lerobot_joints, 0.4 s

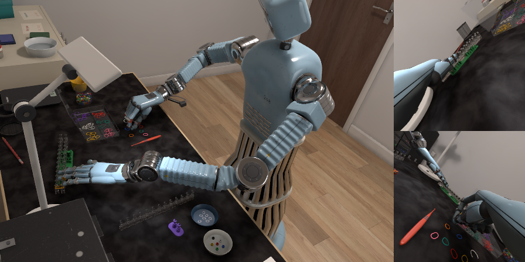R joints -7 63 -9 128 5 -32 54, 494 -268 40, 31 6 -95, 94 17 31, 0, tips 24 89 123, 25 100 127, 7 69 81, -9 63 72, -21 61 63. L joints 62 27 -48 64 58 -35 -4, 708 -37 0, 6 -5 -100, -74 67 -8, 53, tips 58 -141 61, 28 -201 93, 4 -218 92, -20 -205 89, -45 -175 76. Torso joints 290. Camera 914 733 855, -47 -65 -60, -86 50 14
{"right_j1.pos": -7.1, "right_j2.pos": 62.5, "right_j3.pos": -9.4, "right_j4.pos": 128.2, "right_j5.pos": 4.7, "right_j6.pos": -31.6, "right_j7.pos": 54.4, "right_grip.pos": 0, "right_thumb_x.pos": 24.4, "right_thumb_y.pos": 88.6, "right_thumb_z.pos": 123.3, "right_index_x.pos": 25.4, "right_index_y.pos": 99.6, "right_index_z.pos": 126.8, "right_middle_x.pos": 6.5, "right_middle_y.pos": 68.8, "right_middle_z.pos": 81.4, "right_ring_x.pos": -9.3, "right_ring_y.pos": 62.9, "right_ring_z.pos": 71.7, "right_little_x.pos": -20.7, "right_little_y.pos": 60.8, "right_little_z.pos": 62.8, "left_j1.pos": 62.3, "left_j2.pos": 27.0, "left_j3.pos": -47.5, "left_j4.pos": 64.2, "left_j5.pos": 57.5, "left_j6.pos": -35.4, "left_j7.pos": -3.7, "left_grip.pos": 49, "left_thumb_x.pos": 57.6, "left_thumb_y.pos": -140.5, "left_thumb_z.pos": 60.5, "left_index_x.pos": 28.5, "left_index_y.pos": -201.3, "left_index_z.pos": 92.8, "left_middle_x.pos": 4.4, "left_middle_y.pos": -217.9, "left_middle_z.pos": 92.3, "left_ring_x.pos": -19.5, "left_ring_y.pos": -205.4, "left_ring_z.pos": 89.4, "left_little_x.pos": -44.6, "left_little_y.pos": -175.2, "left_little_z.pos": 76.3, "t1.pos": 290.0}

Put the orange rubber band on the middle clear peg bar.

{"right_j1.pos": -7.0, "right_j2.pos": 62.6, "right_j3.pos": -9.4, "right_j4.pos": 128.2, "right_j5.pos": 4.8, "right_j6.pos": -31.7, "right_j7.pos": 54.4, "right_grip.pos": 0, "right_thumb_x.pos": 25.2, "right_thumb_y.pos": 91.7, "right_thumb_z.pos": 122.1, "right_index_x.pos": 24.2, "right_index_y.pos": 92.5, "right_index_z.pos": 124.7, "right_middle_x.pos": 6.5, "right_middle_y.pos": 68.8, "right_middle_z.pos": 81.4, "right_ring_x.pos": -10.2, "right_ring_y.pos": 62.8, "right_ring_z.pos": 71.8, "right_little_x.pos": -20.4, "right_little_y.pos": 61.2, "right_little_z.pos": 62.9, "left_j1.pos": 62.3, "left_j2.pos": 26.9, "left_j3.pos": -47.5, "left_j4.pos": 64.1, "left_j5.pos": 57.6, "left_j6.pos": -35.4, "left_j7.pos": -3.8, "left_grip.pos": 48, "left_thumb_x.pos": 57.3, "left_thumb_y.pos": -140.9, "left_thumb_z.pos": 60.5, "left_index_x.pos": 29.0, "left_index_y.pos": -204.1, "left_index_z.pos": 86.8, "left_middle_x.pos": 5.4, "left_middle_y.pos": -218.3, "left_middle_z.pos": 92.1, "left_ring_x.pos": -21.5, "left_ring_y.pos": -204.5, "left_ring_z.pos": 89.3, "left_little_x.pos": -44.6, "left_little_y.pos": -175.2, "left_little_z.pos": 76.3, "t1.pos": 289.8}
